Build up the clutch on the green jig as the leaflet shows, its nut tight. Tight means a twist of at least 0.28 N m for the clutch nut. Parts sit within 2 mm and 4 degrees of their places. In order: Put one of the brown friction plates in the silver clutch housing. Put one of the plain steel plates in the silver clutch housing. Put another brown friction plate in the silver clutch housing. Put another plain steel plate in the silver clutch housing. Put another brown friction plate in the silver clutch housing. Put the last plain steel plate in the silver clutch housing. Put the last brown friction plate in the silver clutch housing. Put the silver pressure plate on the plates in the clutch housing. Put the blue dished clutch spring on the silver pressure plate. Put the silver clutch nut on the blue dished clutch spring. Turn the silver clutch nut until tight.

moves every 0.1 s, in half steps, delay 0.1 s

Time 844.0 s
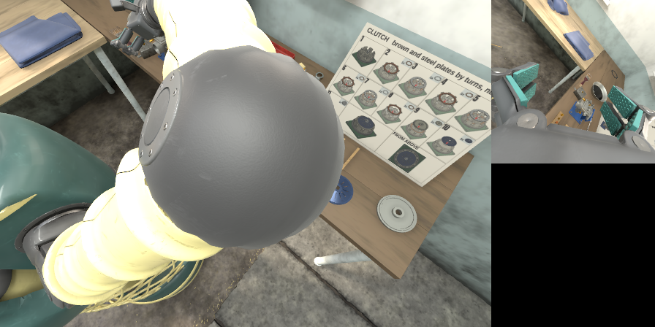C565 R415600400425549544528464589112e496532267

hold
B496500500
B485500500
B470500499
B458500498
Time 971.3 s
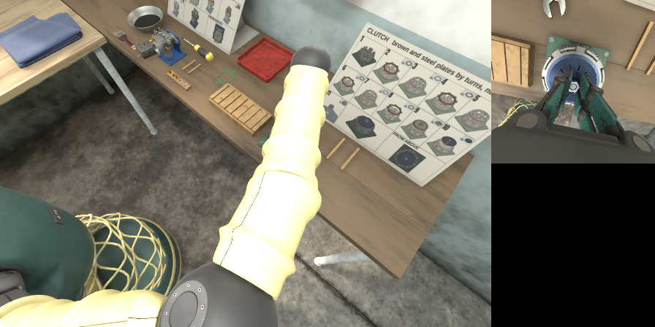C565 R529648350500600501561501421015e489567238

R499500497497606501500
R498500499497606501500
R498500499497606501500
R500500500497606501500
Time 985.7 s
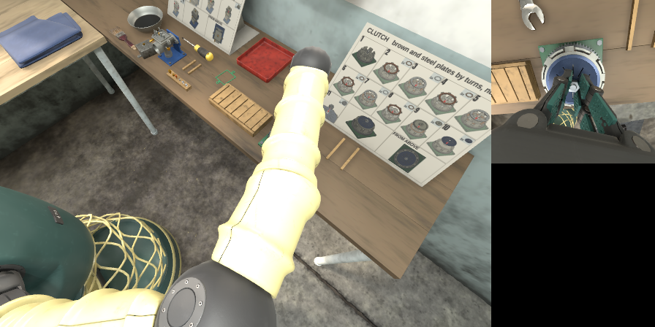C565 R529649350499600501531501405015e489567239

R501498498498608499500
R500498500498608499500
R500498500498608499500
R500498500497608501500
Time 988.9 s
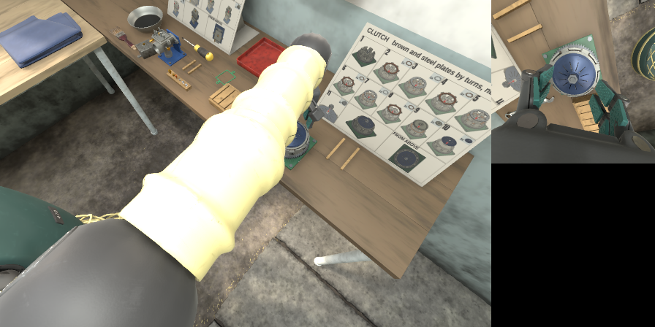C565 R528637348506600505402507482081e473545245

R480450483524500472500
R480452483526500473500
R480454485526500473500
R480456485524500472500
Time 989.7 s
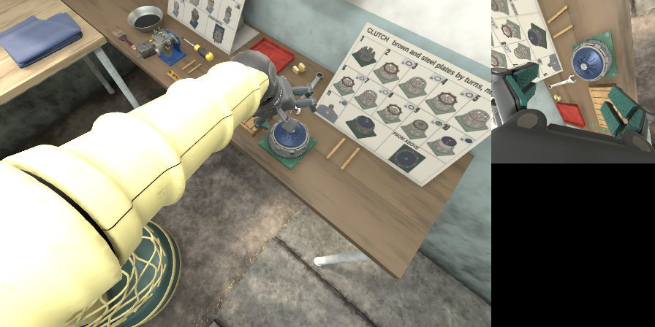C565 R521619342543583536413548491112e450522223

hold
R499500502501500498500
hold
R498498499
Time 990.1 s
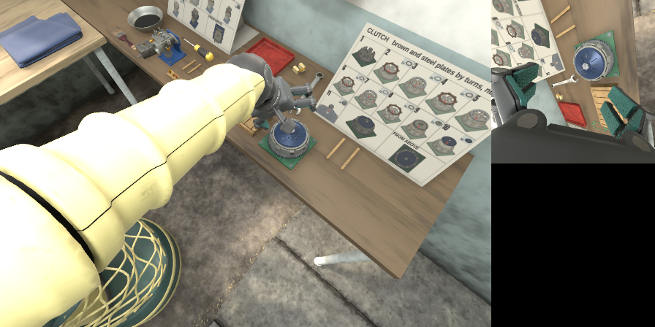C565 R520618342544582537414550492112e447520223

hold
hold
hold
hold
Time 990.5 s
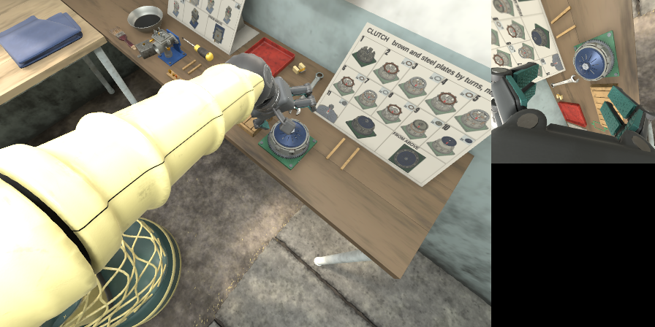C565 R520618342544582537414550492112e447520223

hold
hold
hold
hold
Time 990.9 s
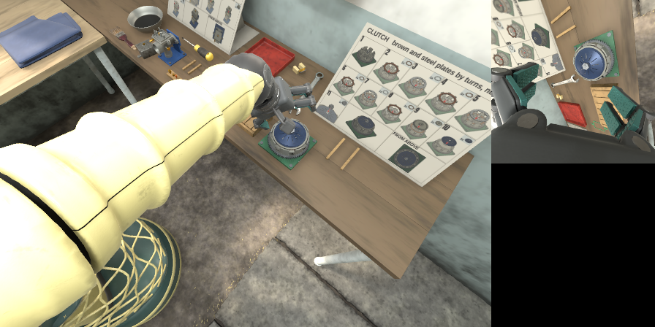C565 R520618342544582537414550492112e447520223

hold
hold
hold
hold
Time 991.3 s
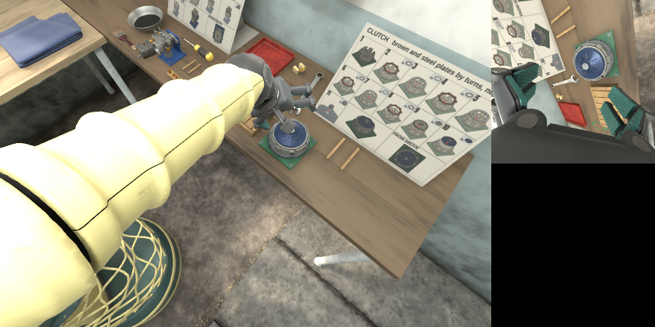C565 R520618342544582537414550492112e447520223

done
